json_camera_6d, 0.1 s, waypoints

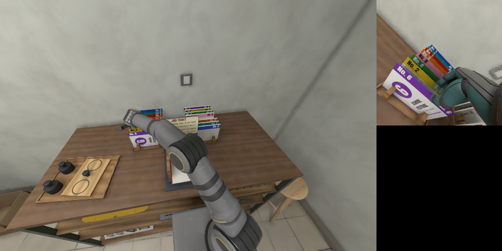R -255 20 737, 0 68 73, -10 -73 68, 12, tips 12 27 104, 18 52 105, 3 52 105. Base. Camera 695, 0 -74 -67
{"arm": {"position": [-0.255, 0.020, 0.737], "rotation": [-0.995, 0.069, -0.070, -0.098, -0.726, 0.681], "gripper": 0.012, "thumb": [0.012, 0.027, 0.104], "index": [0.018, 0.052, 0.105], "middle": [0.003, 0.052, 0.105]}, "base": [0.000, 0.000, 0.000]}

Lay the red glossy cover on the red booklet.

{"arm": {"position": [-0.261, 0.007, 0.749], "rotation": [-0.987, 0.112, -0.117, -0.161, -0.751, 0.640], "gripper": 0.013, "thumb": [0.013, 0.027, 0.103], "index": [0.018, 0.052, 0.105], "middle": [0.004, 0.052, 0.106]}, "base": [-0.001, 0.001, 0.000]}
